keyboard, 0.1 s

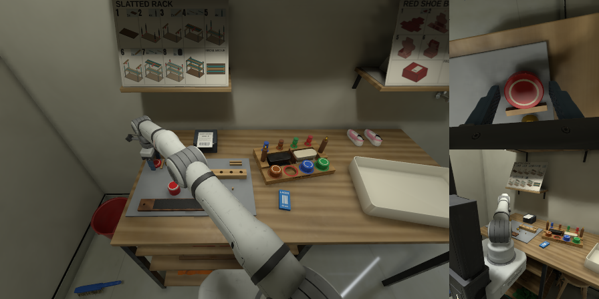R -337 709 644, 0 100 0, 8 0 100, 66. Base. Head 0 44. Camera 733, 0 69 72, 100 0 0

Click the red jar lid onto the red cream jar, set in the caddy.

> f1 x26
